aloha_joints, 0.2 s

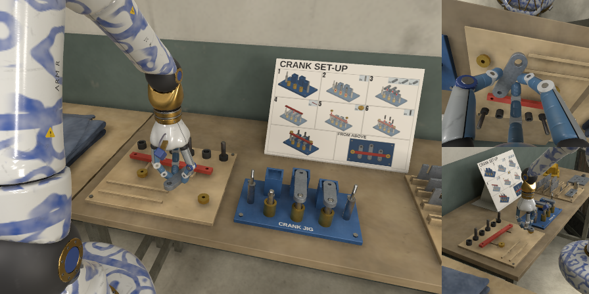R joints -8 19 -11 120 6 42 -77, 443 -15 77, 0 0 -100, 35 94 0, 20, tips 0 -32 148, 9 6 149, -9 7 148. Torso joints 513. Base. Camera -106 -269 537, 81 20 -54, 24 -97 0
[-0.136, 0.334, -0.200, 2.094, 0.096, 0.725, -1.338, 0.14, 0.000, -0.032, 0.148, 0.009, 0.006, 0.149, -0.009, 0.007, 0.148, 0.513, 0.000, 0.000, 0.000]

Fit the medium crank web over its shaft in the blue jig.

[-0.113, 0.252, -0.213, 2.035, 0.067, 0.865, -1.366, 0.04, 0.000, -0.016, 0.143, 0.004, -0.005, 0.144, -0.004, -0.004, 0.144, 0.513, 0.000, 0.000, 0.000]
